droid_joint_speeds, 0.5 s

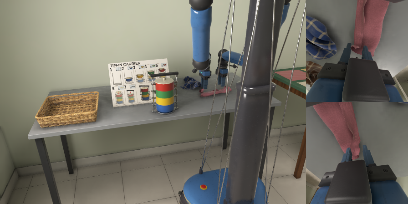R joints -12 8 82 0 -90 -77, 474 -131 56, 0 0 -100, 100 -1 0, 36. L joints -28 14 74 0 -88 -62, 468 9 56, 0 0 -100, -100 0 0, 36. Torso joints 806. Base. Camera -1108 702 715, 89 -17 -42, -21 -98 -4

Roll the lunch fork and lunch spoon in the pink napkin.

[-0.01, -0.04, 0.09, 0.00, -0.05, 0.01, 0.62, -0.01, -0.04, 0.09, 0.00, -0.05, 0.01, 0.61, 0.000, 0.000, 0.000, 0.000]
